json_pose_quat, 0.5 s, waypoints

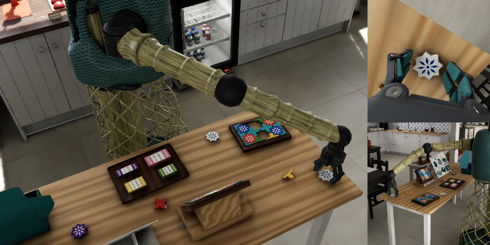R 973 -292 802, 0 0 -100, 78 -62 0, 80. Base. Camera 757 -1415 2134, -25 67 -70, 95 29 -6
{"arm": {"position": [0.973, -0.292, 0.802], "rotation": [0.001, -0.901, -0.434, 0.001], "gripper": 0.080}, "base": [0.000, 0.000, 0.000]}

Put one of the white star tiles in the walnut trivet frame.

{"arm": {"position": [0.973, -0.292, 0.803], "rotation": [0.004, -0.899, -0.439, 0.000], "gripper": 0.052}}
